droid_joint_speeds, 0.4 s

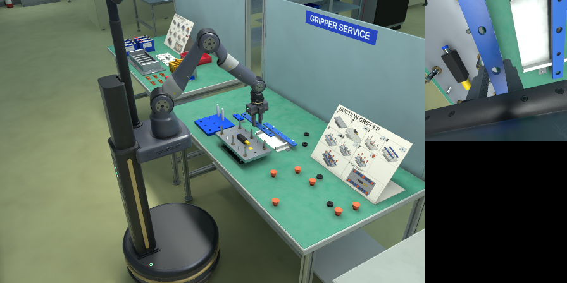R joints 19 46 85 0 49 71, 513 -152 143, 0 0 -100, 100 1 0, 28. Torso joints 582. Base. Camera -440 -1590 1140, 36 76 -54, 89 -46 -5

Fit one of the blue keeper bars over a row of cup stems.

[0.19, -0.48, 0.73, 0.00, -0.25, -0.19, 1.00, 0.000, 0.000, 0.000, 0.000]
